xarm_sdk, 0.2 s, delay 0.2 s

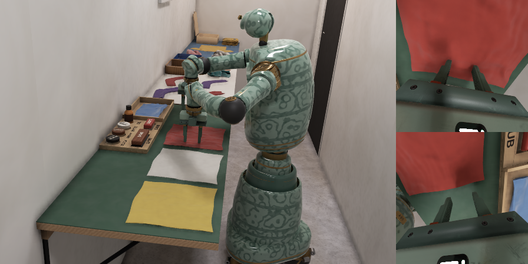R 428 66 86, 1 0 -100, 100 0 1, 48. L 384 283 23, 0 -1 -100, -100 0 0, 49. Base. Camera 219 1847 674, 8 -93 -36, -99 -11 6
right.set_servo_cartesian([428.4, 65.9, 86.4, 179.7, 0.1, 90.2])
right.set_gripper_position(372)
left.set_servo_cartesian([383.8, 283.1, 23.1, -180.0, -0.5, -90.0])
left.set_gripper_position(380)
base.move(0.0, 0.0, 0.0)

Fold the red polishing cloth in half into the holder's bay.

right.set_servo_cartesian([387.7, 111.4, 40.5, 180.4, -0.5, 90.2])
right.set_gripper_position(395)
left.set_servo_cartesian([383.2, 283.3, 20.3, -180.0, -0.5, -90.0])
